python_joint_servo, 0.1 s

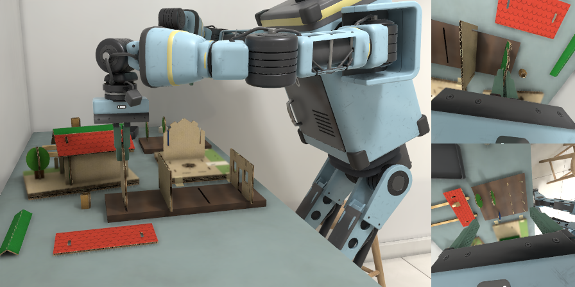R joints 106 67 -68 120 95 -105 -36, 415 -328 203, -2 0 -100, -100 1 2, 110. L joints 109 27 -84 64 84 -91 -54, 633 222 110, 0 0 -100, 100 0 0, 3. Torso joints 428. Base. Camera 695 1144 361, -27 -93 -24, -96 28 1
right.servo_j([1.854, 1.162, -1.189, 2.086, 1.660, -1.829, -0.636])
right.gripper.move(0.110)
left.servo_j([1.897, 0.477, -1.468, 1.109, 1.463, -1.581, -0.941])
left.gripper.move(0.003)
torso.move(0.428)
base.move(0.000, 0.000, 0.000)

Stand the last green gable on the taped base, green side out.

right.servo_j([1.852, 1.163, -1.190, 2.087, 1.659, -1.828, -0.637])
left.servo_j([1.943, 0.492, -1.455, 1.186, 1.491, -1.636, -0.973])
left.gripper.move(0.001)
